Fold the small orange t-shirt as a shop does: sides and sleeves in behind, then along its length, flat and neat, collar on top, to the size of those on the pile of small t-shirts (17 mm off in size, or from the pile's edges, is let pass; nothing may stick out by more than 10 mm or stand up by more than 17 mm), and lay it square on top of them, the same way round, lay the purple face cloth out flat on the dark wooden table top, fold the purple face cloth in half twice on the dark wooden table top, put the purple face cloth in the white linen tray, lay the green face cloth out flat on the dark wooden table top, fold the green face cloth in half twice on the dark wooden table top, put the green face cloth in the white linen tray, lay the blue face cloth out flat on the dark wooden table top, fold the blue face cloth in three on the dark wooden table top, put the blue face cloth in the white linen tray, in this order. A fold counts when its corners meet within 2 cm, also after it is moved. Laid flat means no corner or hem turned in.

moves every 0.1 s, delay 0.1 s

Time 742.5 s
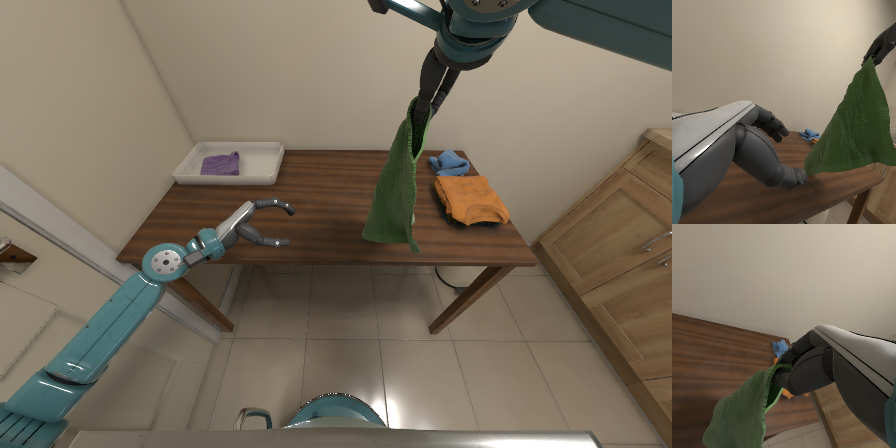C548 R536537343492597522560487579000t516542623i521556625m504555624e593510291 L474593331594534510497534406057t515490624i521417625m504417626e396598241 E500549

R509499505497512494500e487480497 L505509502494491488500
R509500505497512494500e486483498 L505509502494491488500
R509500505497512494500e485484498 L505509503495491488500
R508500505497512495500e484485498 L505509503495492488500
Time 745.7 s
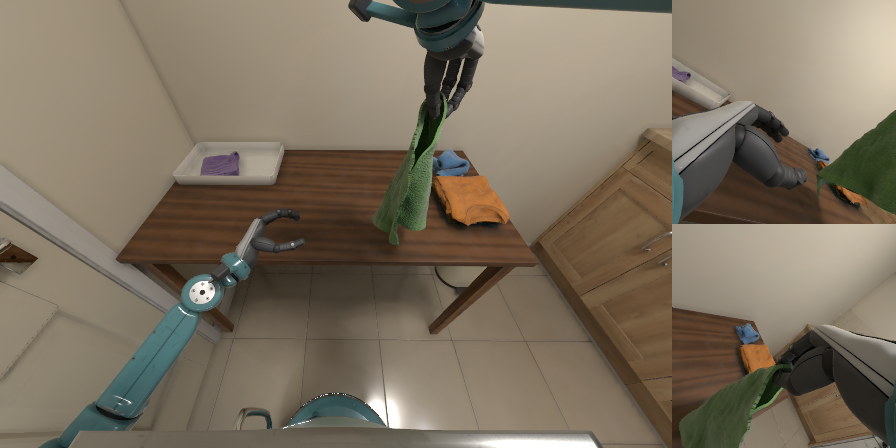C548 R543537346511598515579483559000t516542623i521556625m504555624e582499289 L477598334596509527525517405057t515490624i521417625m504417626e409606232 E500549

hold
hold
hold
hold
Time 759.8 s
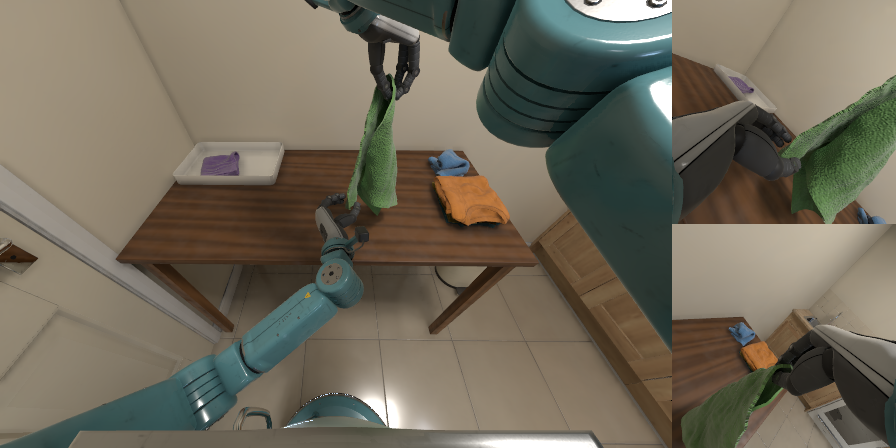C548 R527537367514598511592483535000t516542623i521556625m504555624e540508296 L509593350557514581582500443028t515474624i521432625m504429625e446607256 E500549

Lt500493498i500504499m500502499
Lt500499500i500501500m500501500
Li500499500
Lt500497500i500501500m500501500
Lt500499500i500500501m500501500
Lt500498500
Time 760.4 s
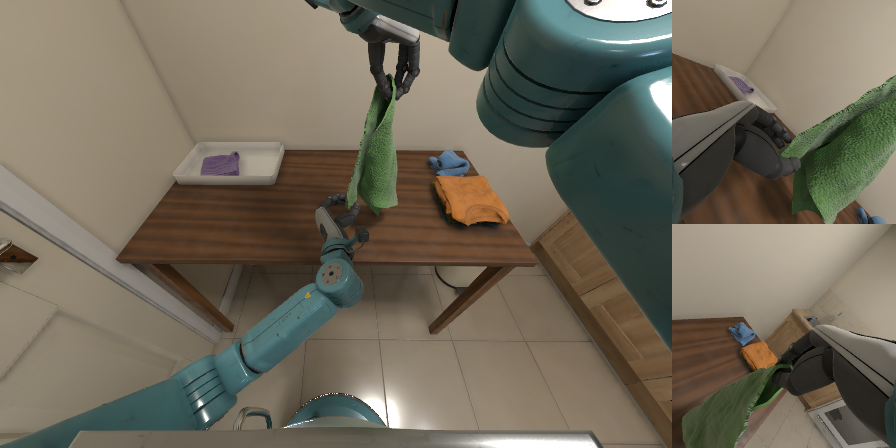C548 R527537367514598511592483535000t516542623i521556625m504555624e540508296 L509593350557514581582500443022t515470624i521434625m504432625e446607256 E500549

Lt500492498i500504499m500503499
Lt500500501i500502500m500503501
Lt500496499i500505499m500501500
Lt500504501i500500501m500500501
Lt500502500i500501500m500502500
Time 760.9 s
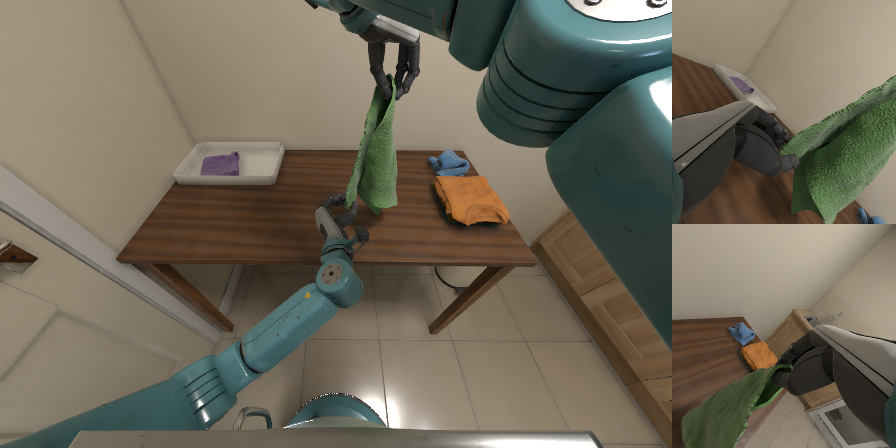C548 R527537367514598511592483535000t516542623i521556625m504555624e540508296 L509593350557514581582500443017t515468624i521437625m504434625e446607256 E500549

Lt500495499i500503499m500503499
Lt501486496i500509497m500505498
Lt500501500i500501500m500502500
Lt500502501i500499501
Lt500496499i500503500m500502500
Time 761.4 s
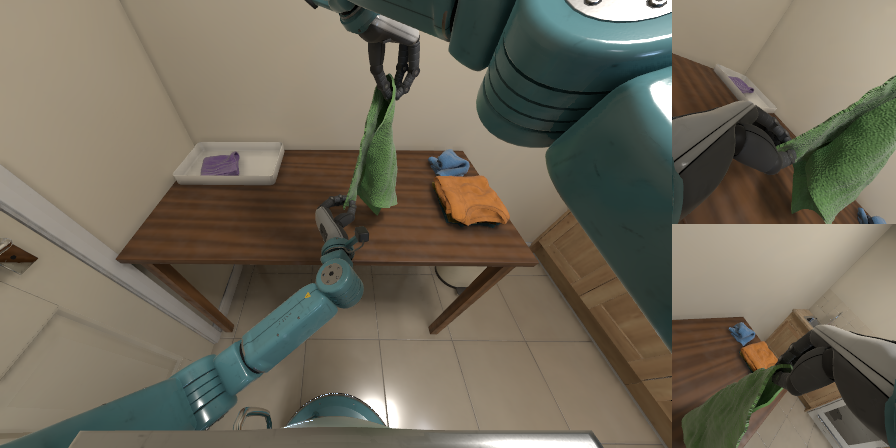C548 R527537367514598511592483535000t516542623i521556625m504555624e540508296 L509593350557514581582500443005t516461622i521442624m504439624e446607256 E500549

Lt501485495i499509497m500505498
Li499509497m500505498
Lt501488496i500508497m500504499
Li500508497
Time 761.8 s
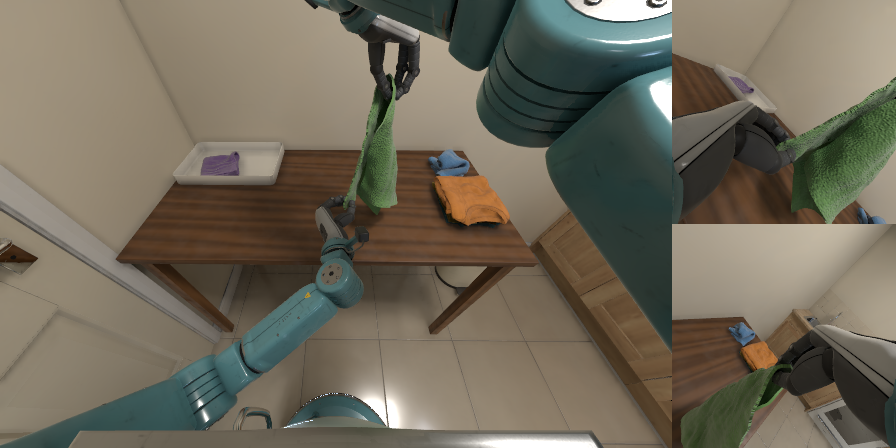C548 R527537367514598511592483535000t516542623i521556625m504555624e540508296 L509593350557514581582500443001t516459622i520444624m504443623e446607256 E500549

Li500509497m500502500
Lt501488495m500502499
Lt501487495i499510496m500503499
hold
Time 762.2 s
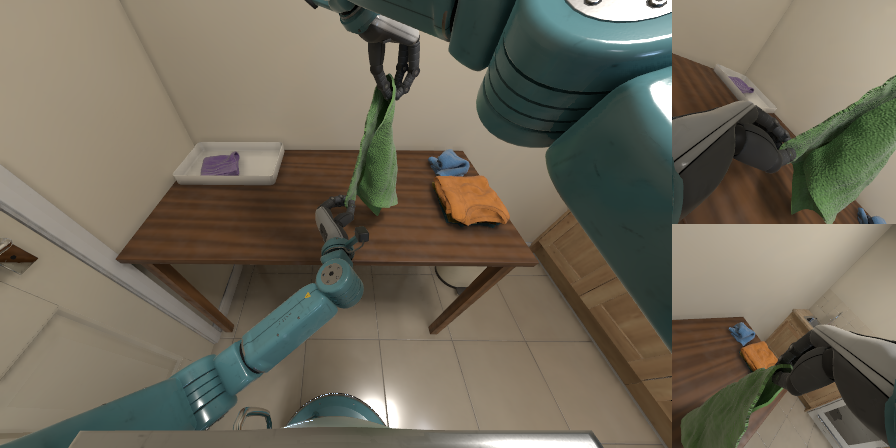C548 R527537367514598511592483535000t516542623i521556625m504555624e540508296 L509593350557514581582500443000t516458622i520443624m504445623e446607256 E500549

hold
Li500511496
hold
hold
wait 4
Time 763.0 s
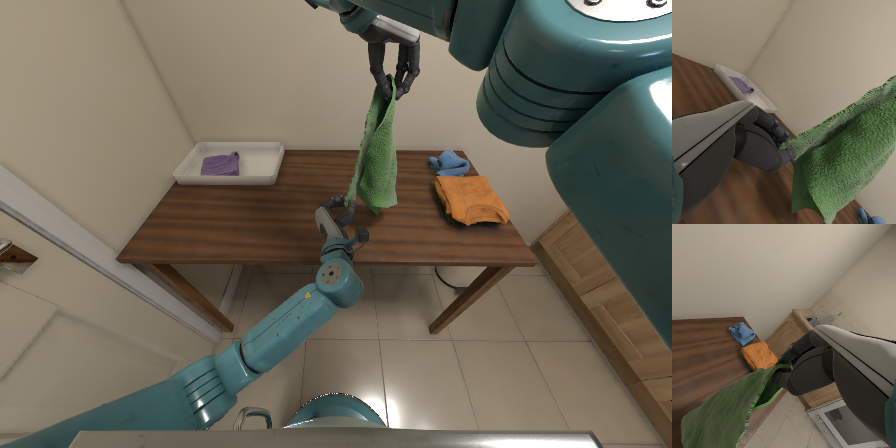C548 R527537367514598511592483535000t516542623i521556625m504555624e540508296 L509593350557514581582500443000t517458622i521443624m504445623e446607256 E500549

hold
hold
hold
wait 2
R501500498500498500500 L496498499499502502500
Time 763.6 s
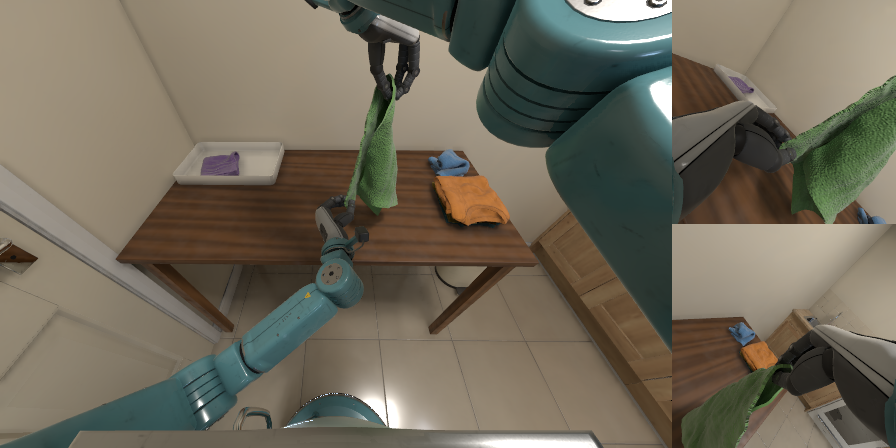C548 R527537367514598511592483535000t516542623i521556625m504555624e540508296 L509593350557514581582500443000t517458622i521443624m504445623e446607256 E500549

R503501495500495501500 L492495497498504504500
R505501491500492503500 L488491495496506506500
R506502489500490504500 L486489493495507508500
R506502488500489504500 L484488493495508509500
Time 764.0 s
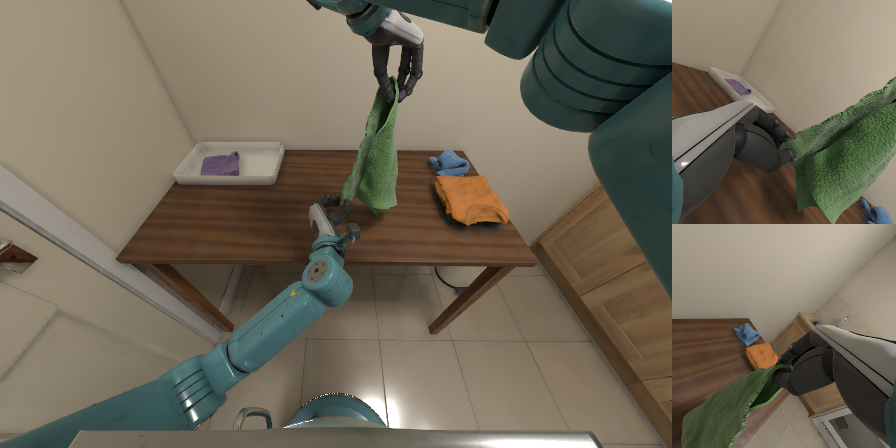C548 R528538364510599513588485544000t516542623i521556625m504555624e553504296 L504590348561523576577504436000t517458622i521443624m504445623e439608257 E500549

R505503487500489503500 L484489493496508509500e472495508
R504504487500489503500 L484489493496508509500
R504504487500489504500 L485488493495508509500
R504504488500489504500e528493493 L486489493495508509500
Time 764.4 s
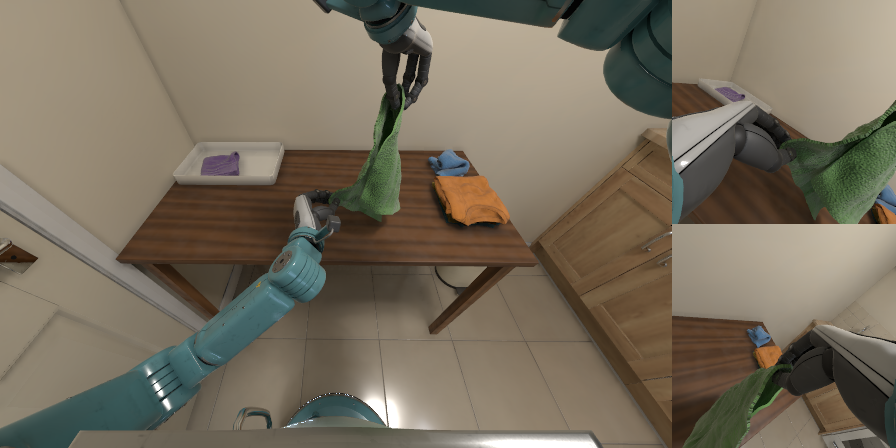C548 R530539359503599514581489558000t516542623i521556625m504555624e568503295 L498586344566536566568509427000t517458622i521444624m504445623e428605261 E500549

R504505488500489503500e526490490 L486489494495508509500
R504506487500489503500e525494492 L486489494495508509500
R504506487500489504500e526500494 L486489494495508509500
R504507488499489504500e526503494 L487490494495508509500
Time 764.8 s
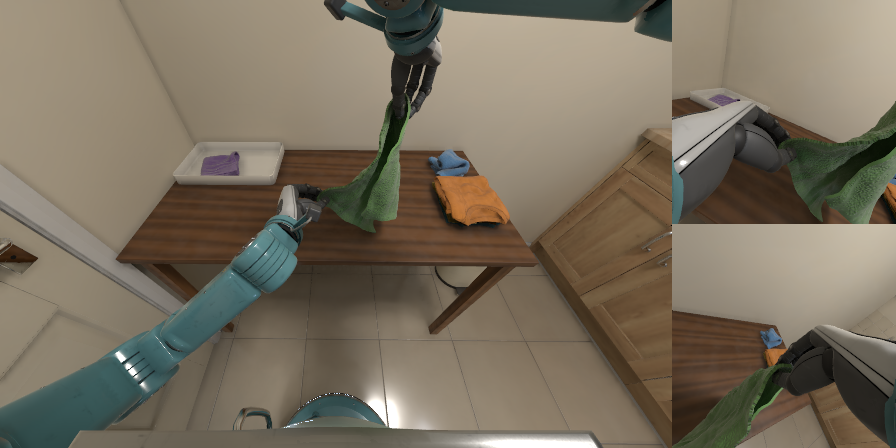C548 R531541354497599515572491569000t516542623i521556625m504555624e576500292 L493582342567547557559511420000t517458623i521444624m504446623e421602264 E500549

R503508488499489503500 L487490494495508510500
R502509488500489503500 L487489494496508510500
R502509487500489504500 L487490493495508509500
R502510487500489504500 L488491494495508509500
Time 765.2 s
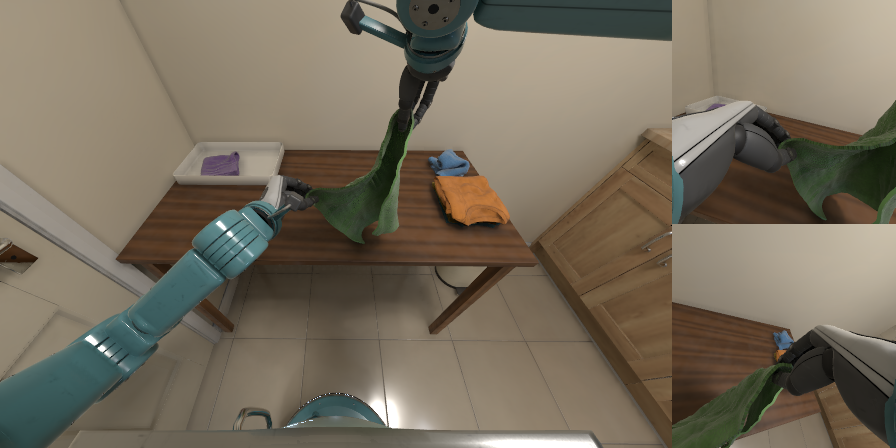C548 R532545349490598514560495579000t516542623i521556625m504554624e586502290 L487579339566560546548514413000t517459623i521444624m504446623e413596269 E500549

R502510488500489503500 L489491494495508509500
R501511488500489503500e521513495 L489492495495508509500
R501512487500489504500 L488492495495508509500
R502513487500489504500 L489492494495508509500
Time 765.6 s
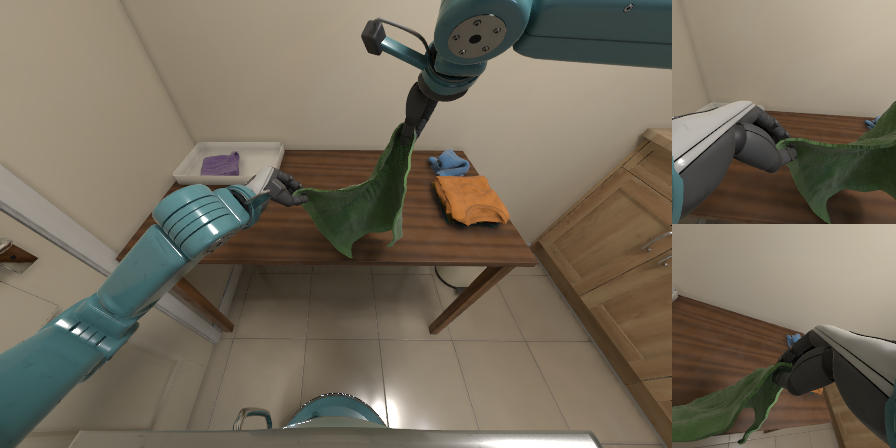C548 R532550343482598512545497589000t516542623i521556625m504554624e598507287 L482575335561572532534512407000t517459623i521444624m504446623e405587275 E500549

R502513488500489503500 L490492494495508509500
R501514487500489503500 L490493494495508509500
R500514488500489503500 L490494495495508509500e489481508
R500514487500489504500 L491494495495508509500t500486494
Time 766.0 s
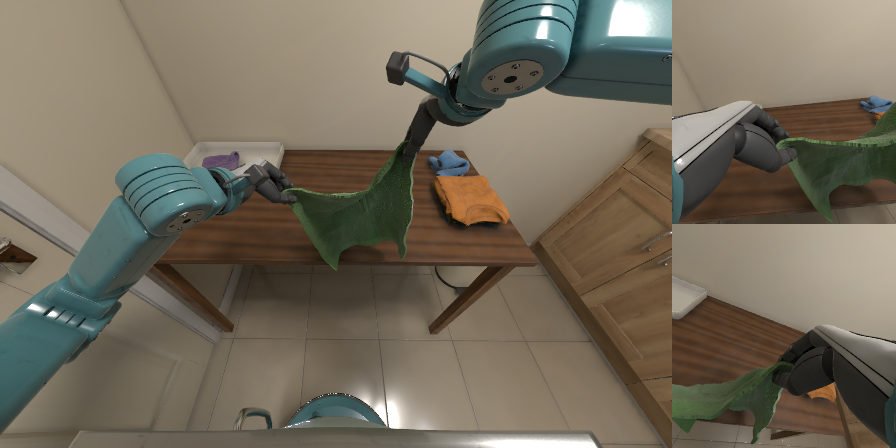C548 R532555338476597509531499595000t516542623i521556625m504554624e605513283 L477573333554581520522510403000t517459623i521444624m504446623e401580279 E500549

R500515487500489504500 L491493495495508510500
R500516487500489503500 L491493495495508510500
R499517487500489503500 L492493495495508509500
R498517487500489503500 L492494495495508509500
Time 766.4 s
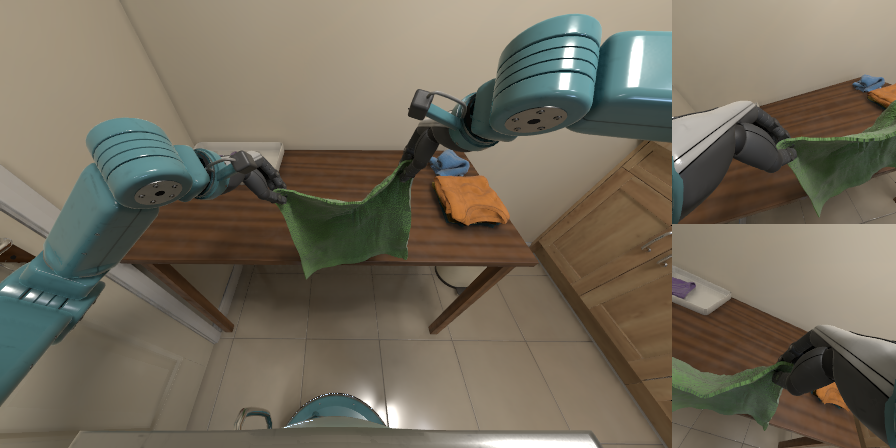C548 R532562332470595505515499599000t516542623i521556625m504554623e612519280 L473570330544589509509505401000t517459623i521444624m504446623e399573282 E500549

R499517488500489504500 L493495495495507509500
R499515490499491503500 L495496496496506507500
R499511493500493502500 L497497496497505505500
R499505496 L497498498
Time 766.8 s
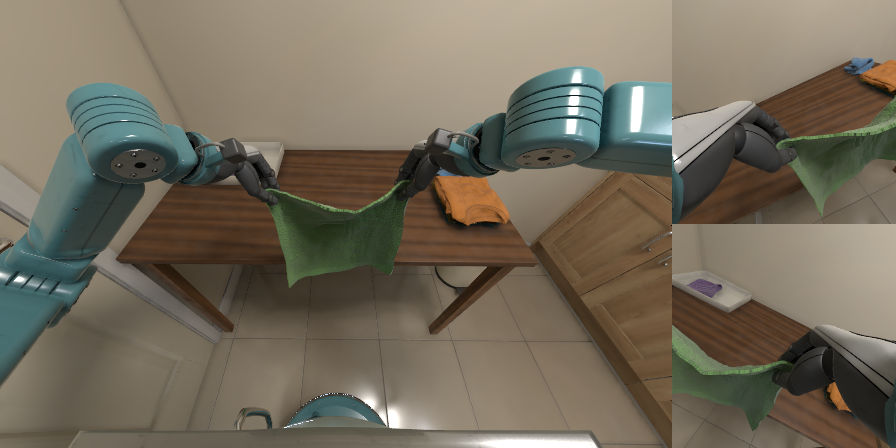C548 R531568328466594501502500600000t516542623i521556625m504554623e616524277 L470569328535594500500500400000t517459623i521444624m504446623e398569285 E500549

hold
hold
hold
hold
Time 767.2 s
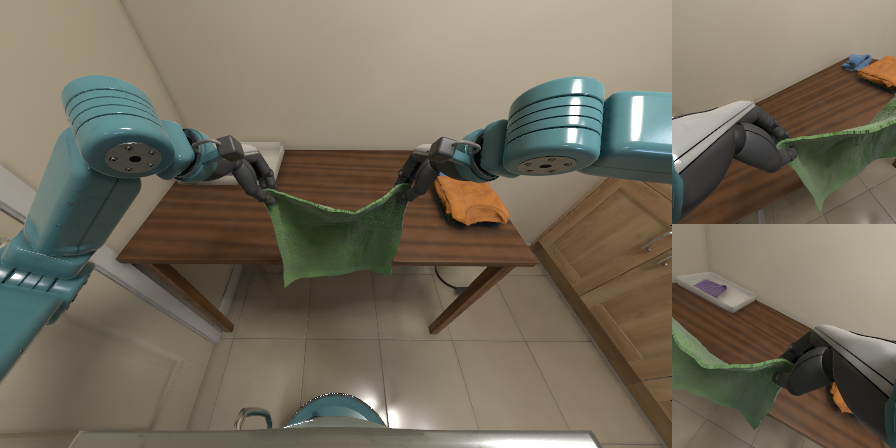C548 R531568327466594501501500600000t516542623i521556625m504554623e617524276 L470568328534594499499499400000t517459623i521444624m504446623e398568285 E500549

hold
hold
hold
hold
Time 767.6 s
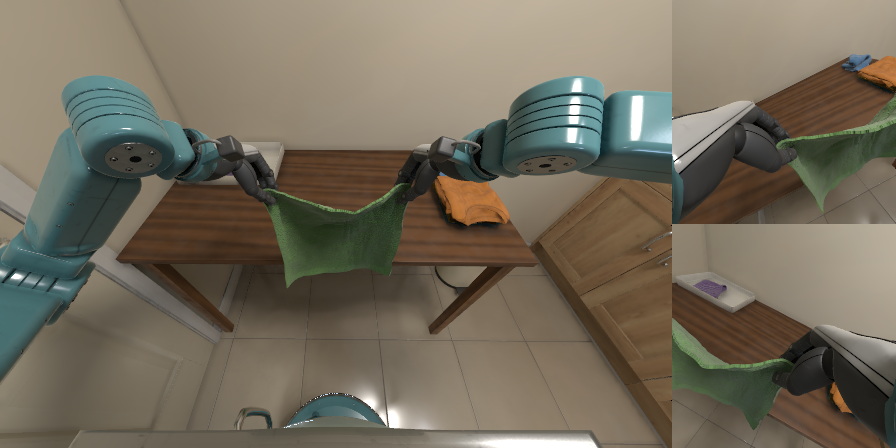C548 R531568327466594501501500600000t516542623i521556625m504554623e617524276 L470568328534594499499500400000t517459623i521444624m504446623e398568285 E500549

hold
hold
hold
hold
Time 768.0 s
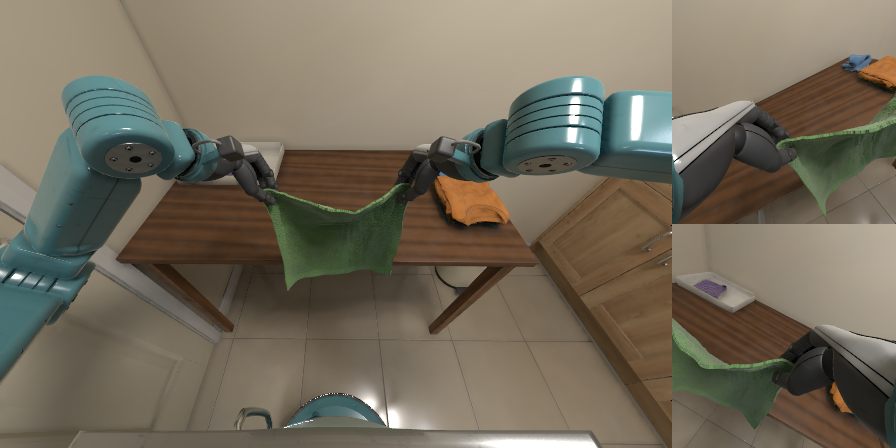C548 R531568327466594501501500600000t516542623i521556625m504554623e617524276 L470568328534594499499500400000t517459623i521444624m504446623e398568285 E500549

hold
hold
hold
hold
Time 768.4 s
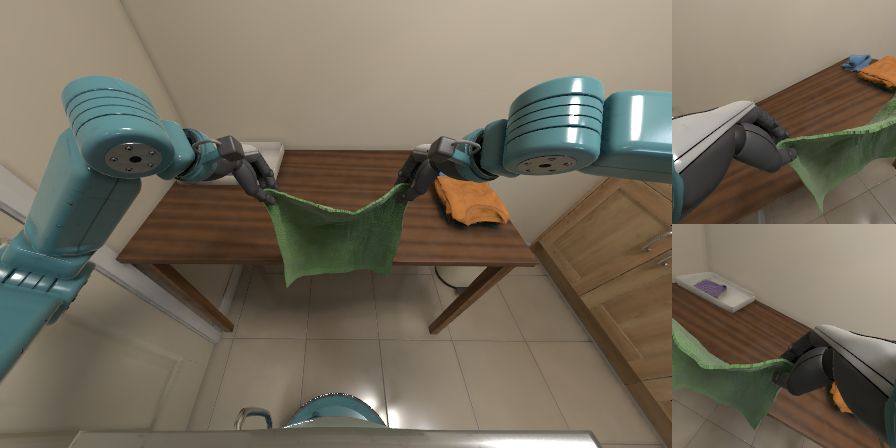C548 R531568327466594501501500600000t516542623i521556625m504554623e617524276 L470568328534594499499500400000t517459623i521444624m504446623e398568285 E500549

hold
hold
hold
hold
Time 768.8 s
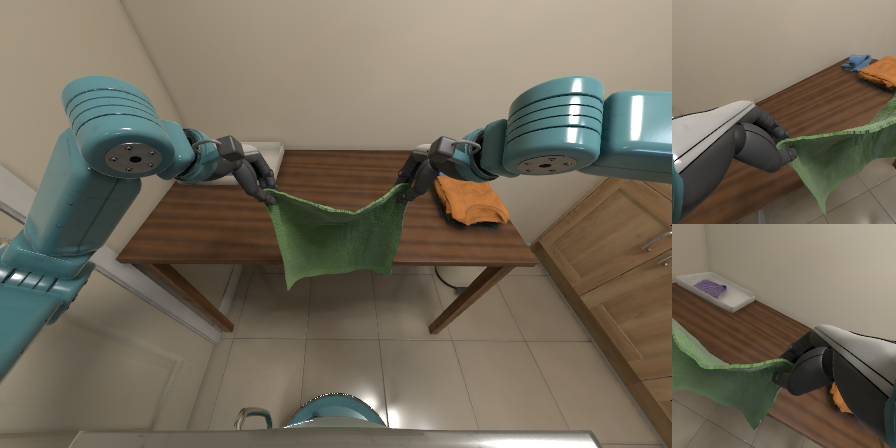C548 R531568327466594501501500600000t516542623i521556625m504554623e617524276 L470568328534594499499500400000t517459623i521444624m504446623e398568285 E500549

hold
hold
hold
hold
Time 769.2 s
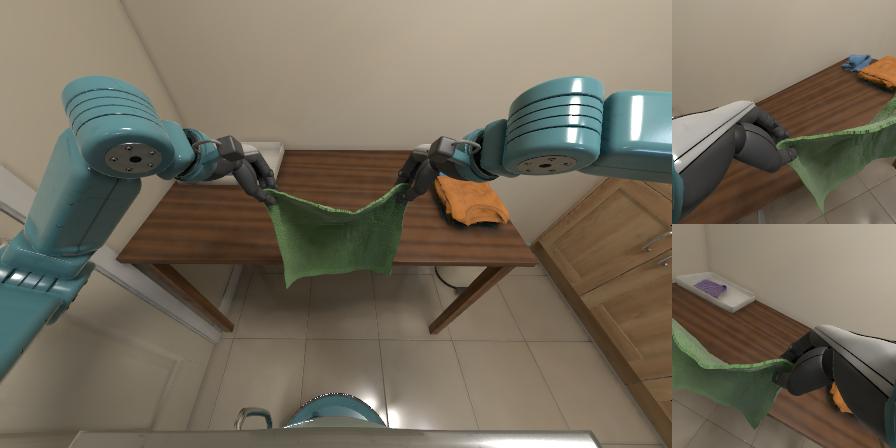C548 R531568327466594501501500600000t516542623i521556625m504554623e617524276 L470568328534594499499500400000t517459623i521444624m504446623e398568285 E500549

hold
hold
R501507499 L500507499
R501514497 L499514497
R502523495e504508498 L498523495
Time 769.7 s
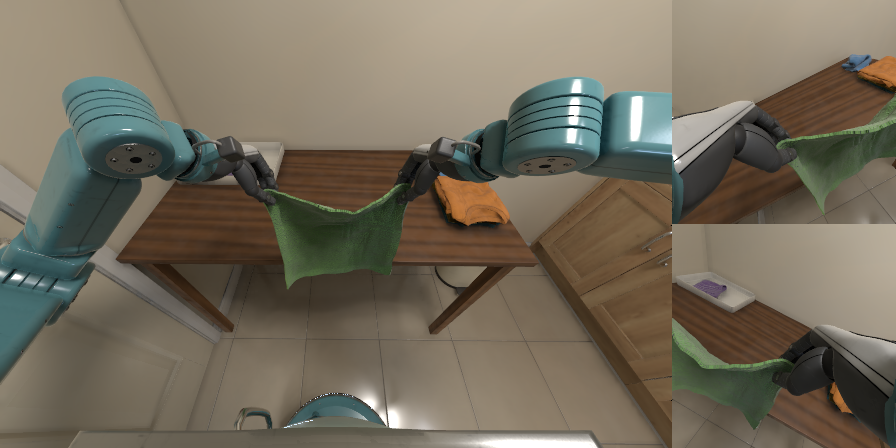C548 R531570327466594501501500600000t516542623i521556625m504554623e617526276 L470570327534594499499499400000t517459623i521444624m504446623e398570284 E500549

R503529495 L497529495
R502532496 L498532495
R502533497499500500500 L498533497
R501533498 L499533499
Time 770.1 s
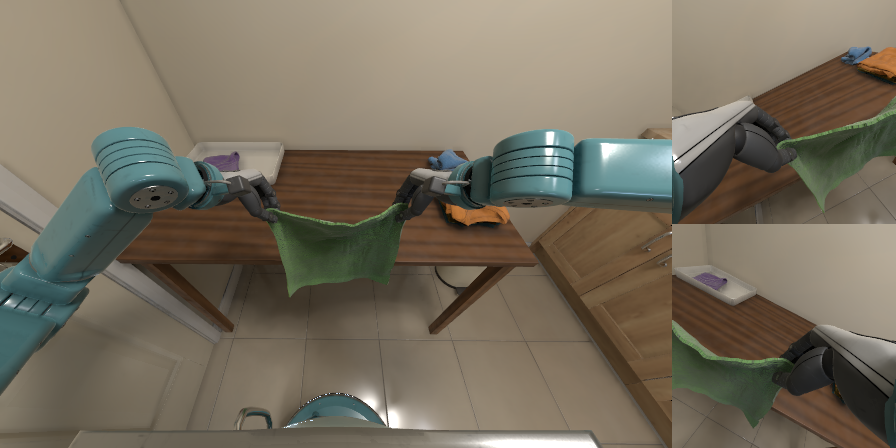C548 R532582325466594501501500600000t516542623i521556625m504554623e618531276 L469582325534594499499500400000t517459623i521444624m504446623e394576276 E500549

R501533500 L499533500501500501500
R500533502e497515504 L500533501
R500533502e497514504 L500533502500500500500
R500532502 L500533503
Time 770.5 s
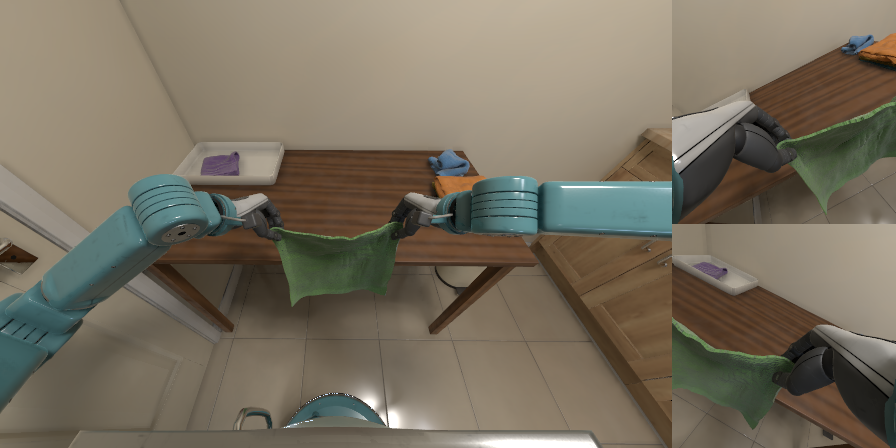C548 R532594325466594500501501600000t516542623i521556625m504554623e617537277 L469594326534594500499500400000t517459623i521444624m504446623e393581271 E500549

R500532503 L500532503
R500532505 L500532505
R500531507 L500530507
R500525508 L500525508
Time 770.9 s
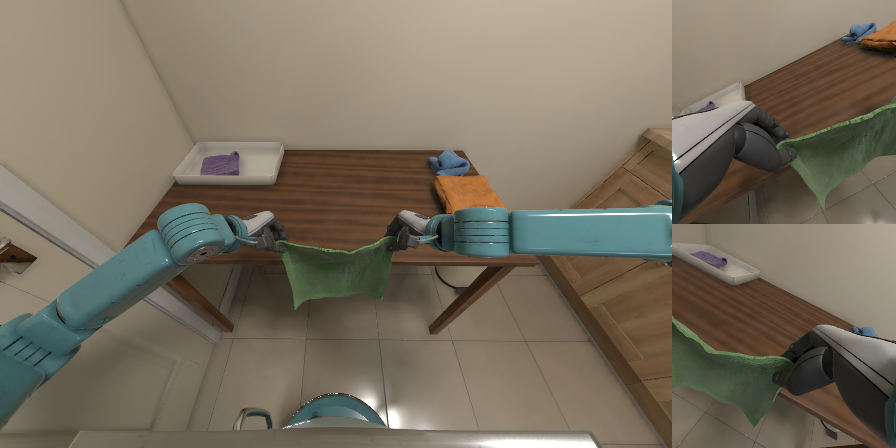C548 R532609327466594500501501600000t516542623i521556625m504554623e615545279 L469609327534594500499500400000t517459623i521444624m504446623e393586264 E500549

R500518506 L500518506e501502497
R500509503 L500509503
R500503501
L500500500
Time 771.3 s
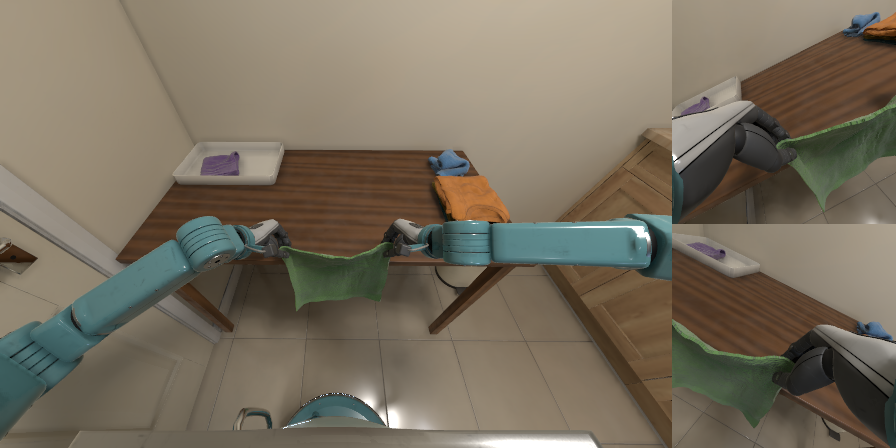C548 R532616329466594500501501600000t516542623i521556625m504554623e614548280 L469616330534594500499500400000t517459623i521444624m504446623e393587264 E500549

hold
hold
L500500500
hold
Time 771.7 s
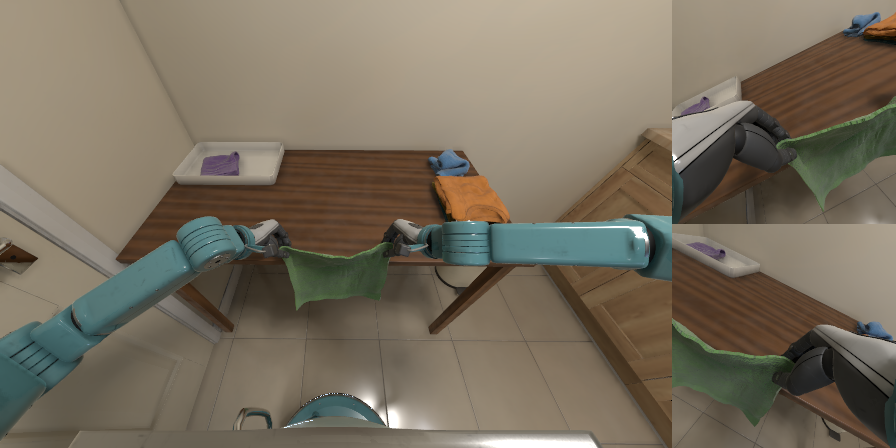C548 R532616329466594500501500600000t516542623i521556625m504554623e614548280 L469616330534594500499500400000t517459623i521444624m504446623e393587264 E500549

hold
hold
hold
hold
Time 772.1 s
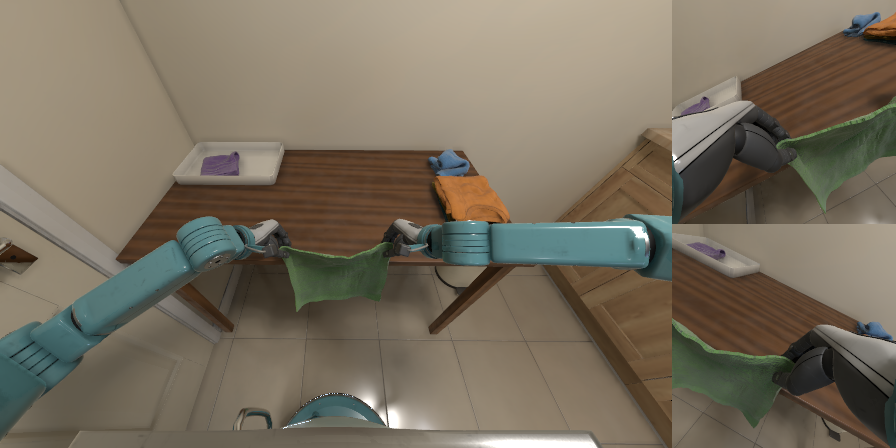C548 R532616329466594500501500600000t516542623i521556625m504554623e614548280 L469616330534594500499500400000t517459623i521444624m504446623e393587264 E500549

hold
hold
hold
hold
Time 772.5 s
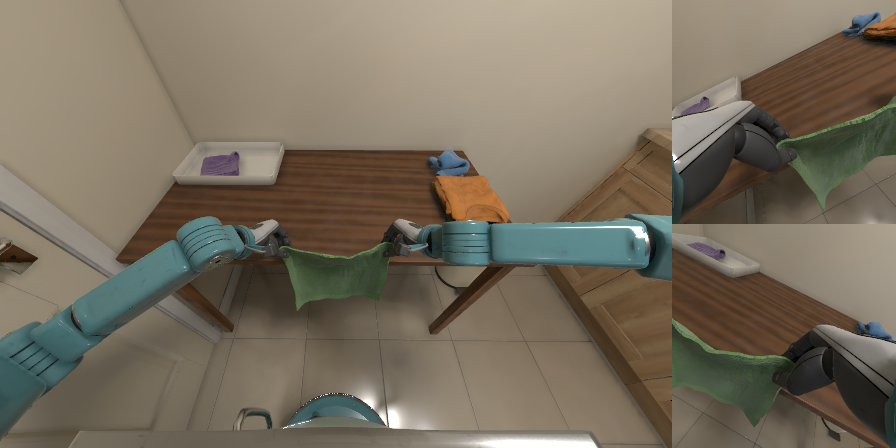C548 R532616329466594500501500600000t516542623i521556625m504554623e614548280 L469616330534594500499500400000t517459623i521444624m504446623e393587264 E500549

hold
hold
B502500500
B509500500
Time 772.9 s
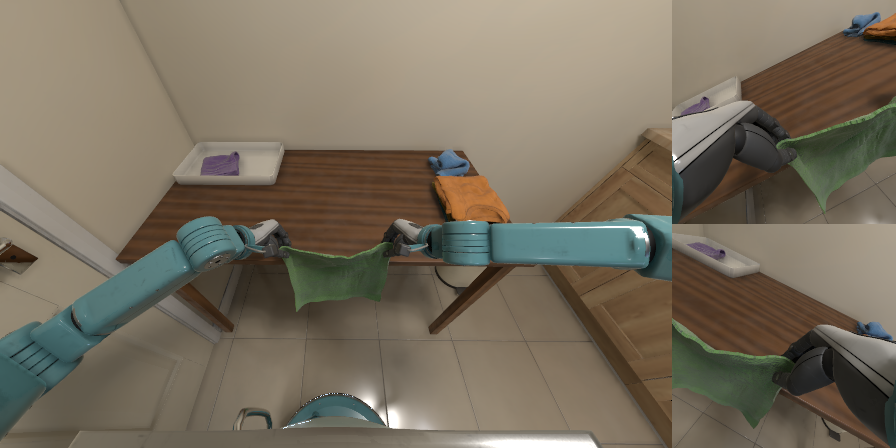C548 R532616329466594500501500600000t516542623i521556625m504554623e614548280 L469616330534594500499500400000t517459623i521444624m504446623e393587264 E500549

B521500500
B534500500
B545500500
B554500500
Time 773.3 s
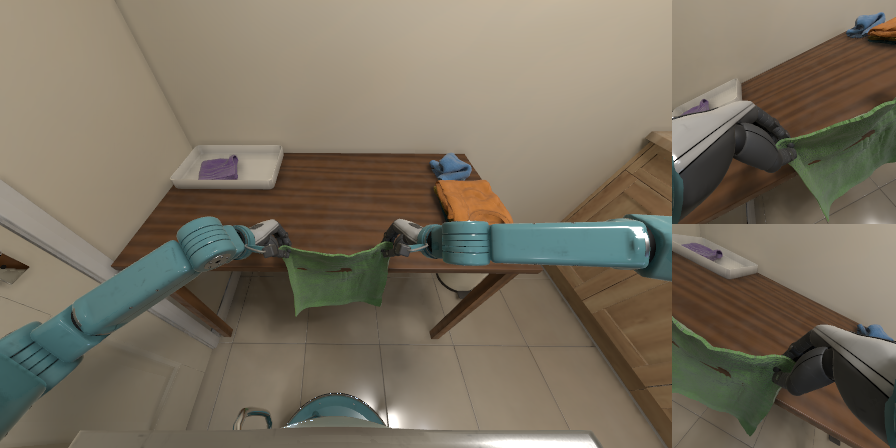C548 R532616329466594500501500600000t516542623i521556625m504554623e614548280 L469616330534594500499500400000t517459623i521444624m504446623e393587264 E500549

B560500500
B563500501
B562500501
B559500500
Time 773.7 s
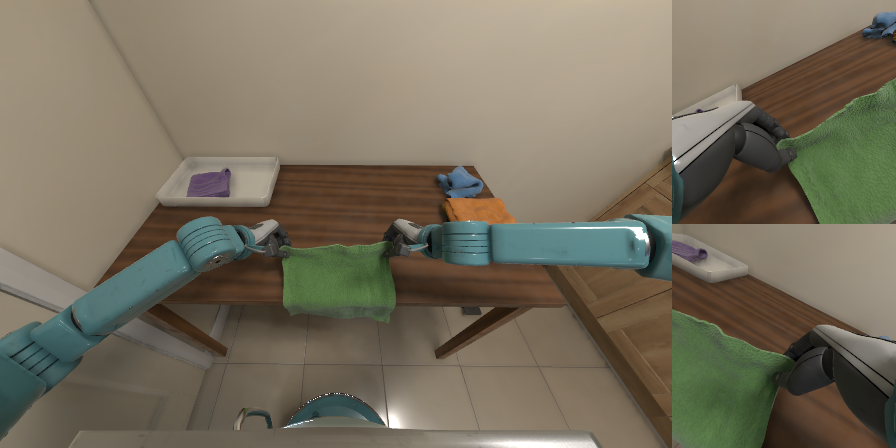C548 R532616329466594500501500600000t516542623i521556625m504554623e614548283 L469616329534594500499500400000t517459623i521444624m504446623e393587267 E500549

B553500500
B545500500
B534500500
B522500500
